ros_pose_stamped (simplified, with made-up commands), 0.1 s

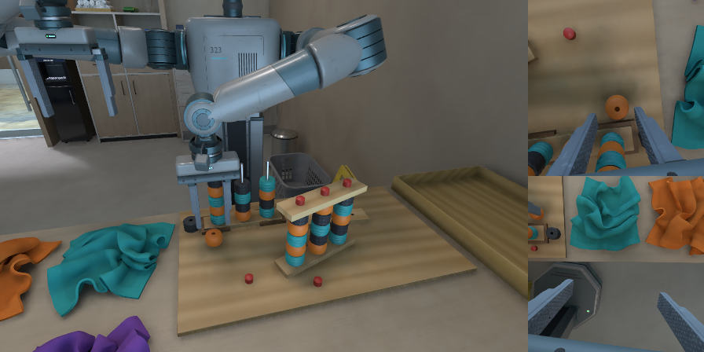R 434 -358 312, 0 0 -100, 0 -100 0, 128. L 559 -71 78, 0 0 -100, 14 -99 0, 56. Base. Camera 1102 -14 495, -87 10 -48, 11 99 2
right_pose: {position: {x: 0.4340, y: -0.3581, z: 0.3120}, orientation: {x: -1.000, y: 0.000, z: 0.001, w: 0.000}}
right_gripper: {position: 0.1280}
left_pose: {position: {x: 0.5593, y: -0.0715, z: 0.0778}, orientation: {x: -0.998, y: -0.068, z: 0.000, w: 0.001}}
left_gripper: {position: 0.0561}
base: {forward: 0.0000, left: 0.0000, turn_left: 0.000}

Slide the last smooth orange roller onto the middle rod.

right_pose: {position: {x: 0.4337, y: -0.3578, z: 0.3122}, orientation: {x: -1.000, y: 0.000, z: 0.000, w: 0.000}}
left_pose: {position: {x: 0.5626, y: -0.0735, z: 0.0714}, orientation: {x: -0.998, y: -0.069, z: -0.003, w: -0.002}}
base: {forward: 0.0001, left: -0.0001, turn_left: 0.000}
